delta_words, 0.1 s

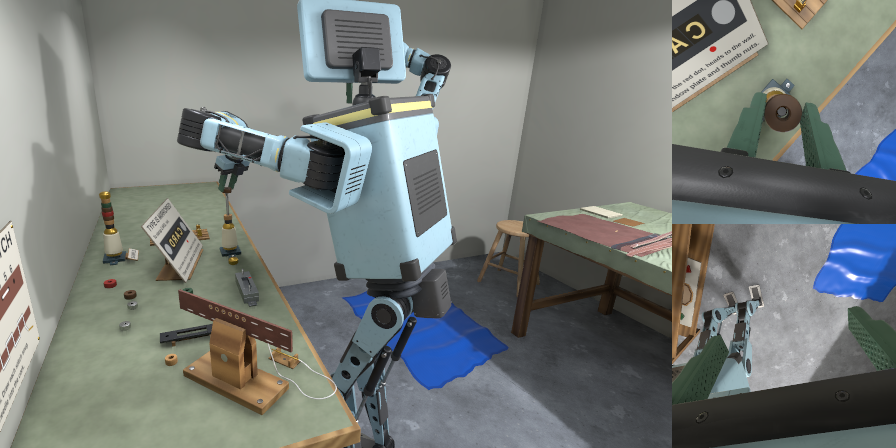R 85 83 1736, 0 100 0, 54 0 84, 110. L -377 374 1453, -33 91 26, 62 1 78, 33. Base. Camera 625, 1 33 94, 100 -2 0

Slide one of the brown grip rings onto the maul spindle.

R right 0 L down 6 close 12 B500500500
